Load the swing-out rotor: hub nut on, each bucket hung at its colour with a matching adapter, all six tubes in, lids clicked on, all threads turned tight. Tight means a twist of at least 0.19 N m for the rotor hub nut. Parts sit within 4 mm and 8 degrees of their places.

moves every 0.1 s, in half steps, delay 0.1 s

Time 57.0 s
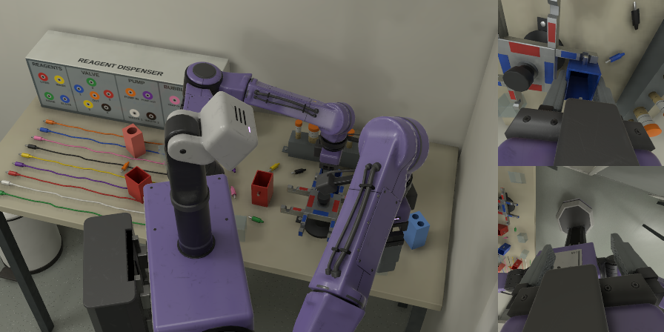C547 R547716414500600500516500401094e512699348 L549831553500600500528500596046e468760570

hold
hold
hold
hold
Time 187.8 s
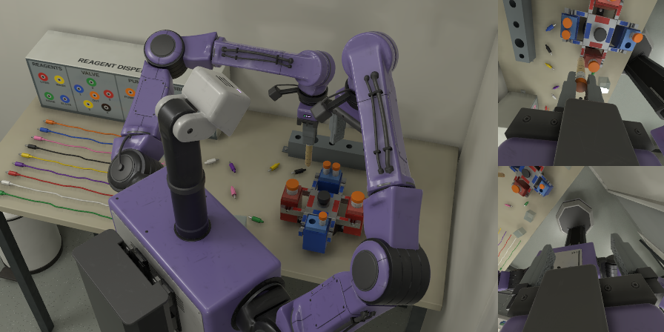C547 R545716463500600500562500422094e547699389 L533785543500600501471501404019e450730560

L506494342e547462463
L505518360e550474468
L504546384e548492477
L502570423e540510491
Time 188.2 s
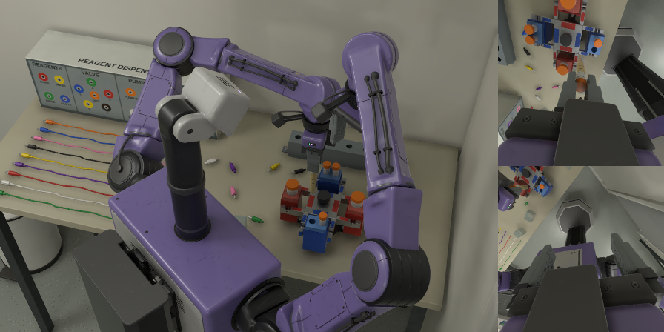C547 R545716463500600500562500422094e547699389 L534785520500600501471501404019e457724555

L502580458e532524502
L499562484
hold
hold
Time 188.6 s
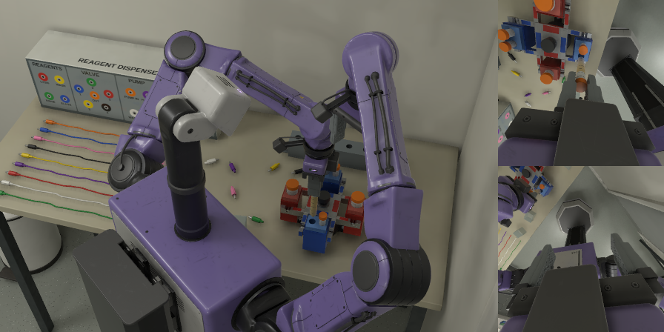C547 R546716463500600500562500422094e547699389 L534796513500600500471500404019e462726554

hold
hold
hold
L500516500
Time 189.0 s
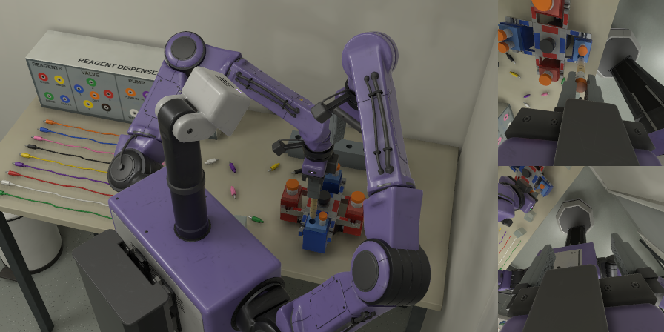C547 R545716463500600500562500422094e547699389 L534797512500600500471500404019e462727554

L499530502
L499542502
L500548500
L500560500e513528510
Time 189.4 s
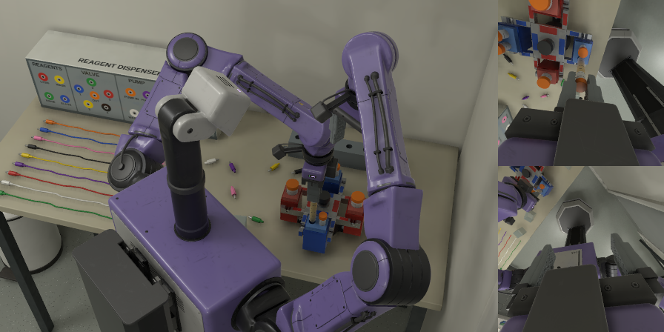C547 R545716463500600500562500422094e547699389 L534802513500600500471500404019e463729555

L500572500e517536511
L499582502e519542512
L500582503e518540509
L500572500e515534507
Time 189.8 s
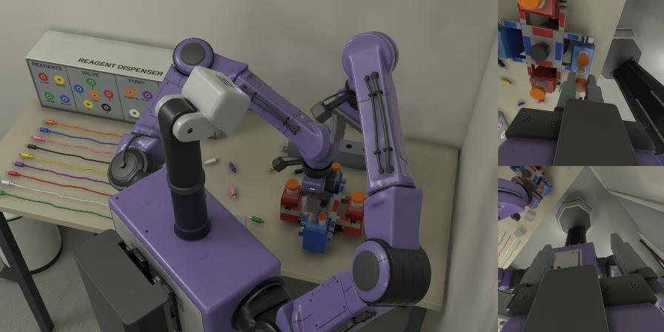C547 R546716463500600500562500422094e547699389 L534814513500600500471500404019e466735556

L500556500e512526504
L500536500e509518502
L500518500500500500512
hold
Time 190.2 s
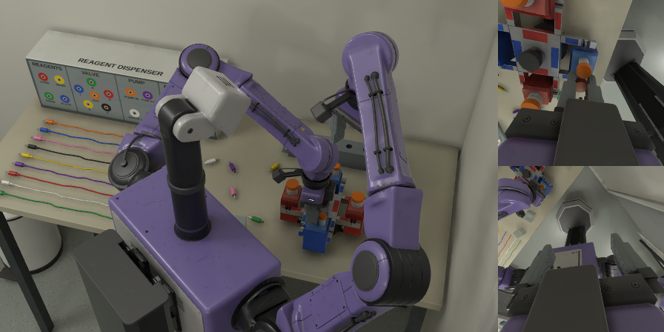C547 R546716463500600500562500422094e547699389 L534821513500600500471500404020e468738557

hold
hold
hold
hold
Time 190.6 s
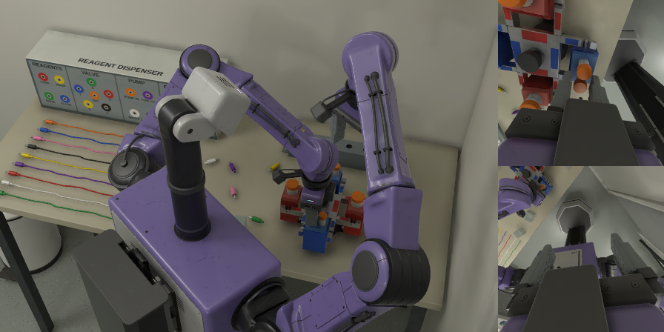C547 R546716463500600500562500422094e547699389 L534821513500600500471500404031e468738557

hold
hold
L505472496
L516448492500498500500
L550436481501494498500e529474472
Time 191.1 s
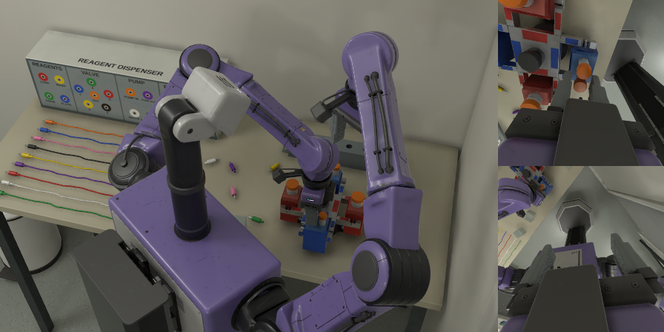C547 R546716464500600500562500422094e547699389 L534818513500600500471500404031e468737556

L587446469500490500540
L617464459500488500540
L635478453500486500540e605510420
L643486449500486500515e608522409
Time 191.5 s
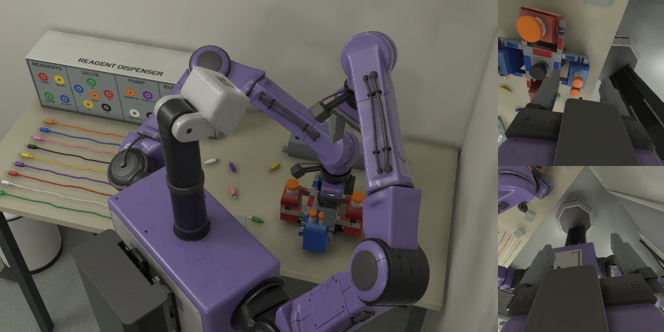C547 R545716463500600500562500422094e547699389 L547812509499600500476500403076e475734551

L642494448501484498500e604534401
L629514451500486497500
L611540457500488497500
L578572472500492497500
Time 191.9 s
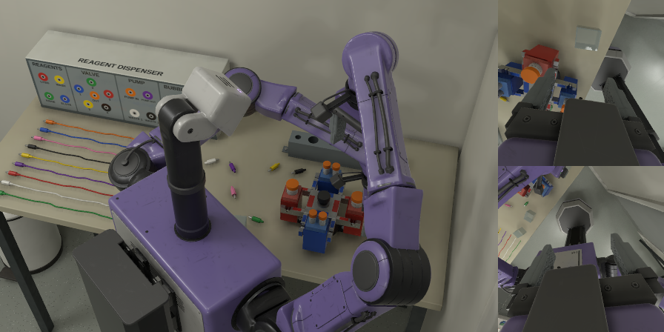C547 R546716463500600500562500422094e547699389 L570812500499600500484500401082e495741532

L545598484
L519604495e522560484
L506596499e515554494
L500566500
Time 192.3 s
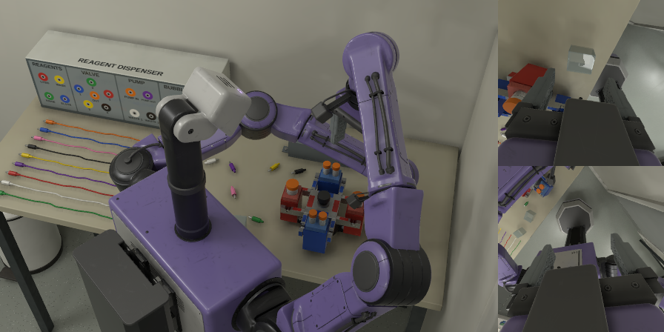C547 R546716463500600500562500422094e547699389 L576825498499600500486500401082e500748527

L500538500
hold
hold
hold
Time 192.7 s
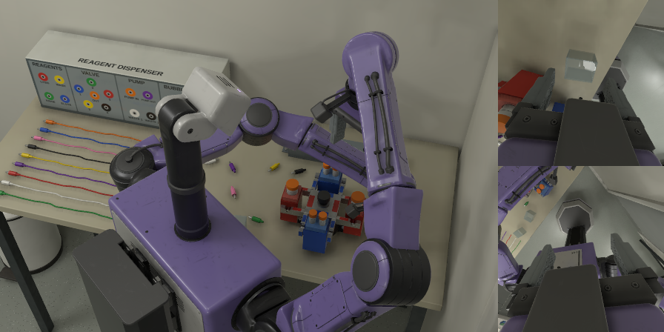C547 R546716463500600500562500422094e547699389 L576832498500600500486500401082e501753527

L499500502
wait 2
L500516500500498500500
L500534500500496500500
L500554500
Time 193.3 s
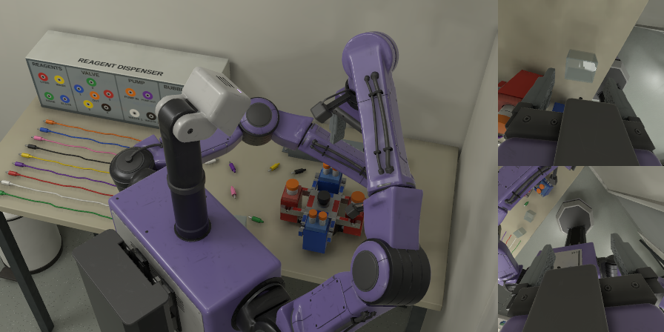C547 R546716463500600500562500422094e547699389 L576832498500600500486500401082e501753527

L499562502
L498560499500498500500
L498554499e504534495
L500536500
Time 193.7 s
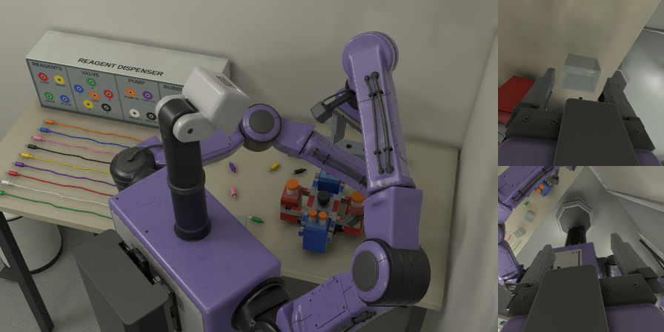C547 R546716463500600500562500422094e547699389 L575841498500600500488500401082e502757526

hold
hold
hold
hold
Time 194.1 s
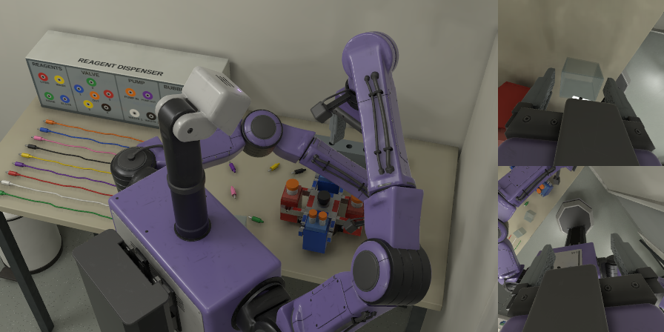C547 R546716463500600500562500422094e547699389 L576845498500600500489500401082e502760525

L500500500500500500465
hold
hold
hold
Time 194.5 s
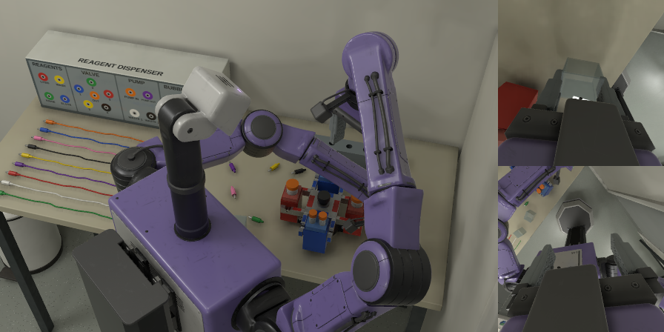C547 R546716463500600500562500422094e547699389 L576845498500600500489500401057e502761525

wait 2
L498472499
L498440499
L500402500
L500380500e486434512
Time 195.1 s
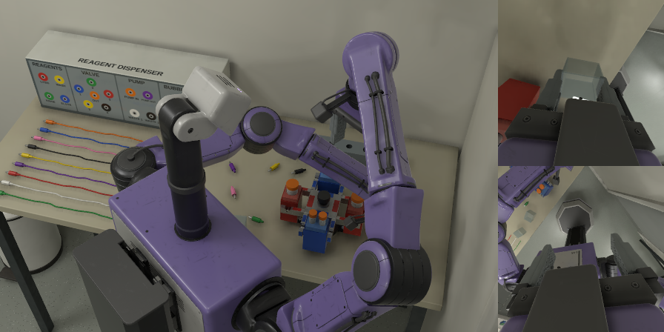C547 R546716463500600500562500422094e547699389 L576840498500600500489500401057e502758526

L500366500e484434511
L499360502e481432508
L494362511500502500500e479434511
L488370526500504500500e474436518
